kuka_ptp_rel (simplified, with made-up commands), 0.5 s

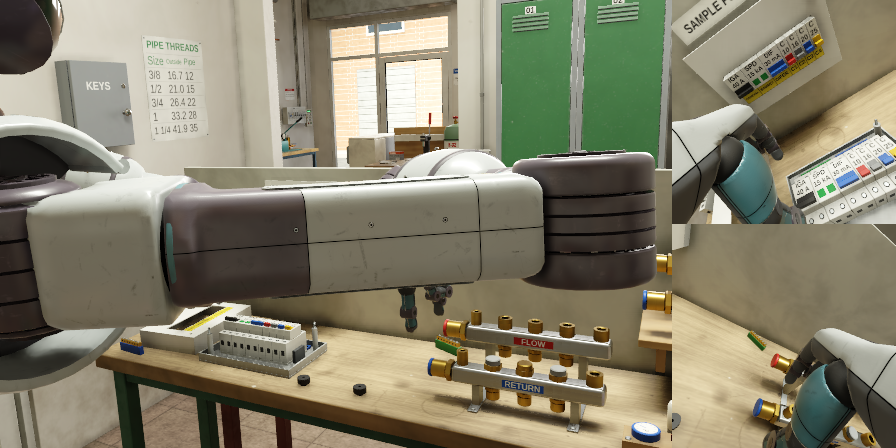R joints 112 53 -97 114 54 -69 69, 730 -184 1053, 0 -1 -100, 100 0 0, 48, tips 21 11 153, 21 105 155, 9 54 93. L joints 123 63 -114 118 51 -65 80, 699 304 1030, 2 0 -100, -97 -22 -2, 48, tips 21 -11 153, 21 -104 155, 9 -54 93. Torso joints 502. Base. Camera -169 -746 1421, 75 63 -19, 64 -77 -5

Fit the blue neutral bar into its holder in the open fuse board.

R: PTP_REL {A1 -0.50, A2 4.20, A3 0.52, A4 2.18, A5 -0.27, A6 0.17, A7 -0.78}
L: PTP_REL {A1 0.00, A2 -0.15, A3 0.04, A4 -0.13, A5 0.09, A6 -0.04, A7 -0.03}
SET_base({forward 8.2, left 12.2, turn_left 1.39})
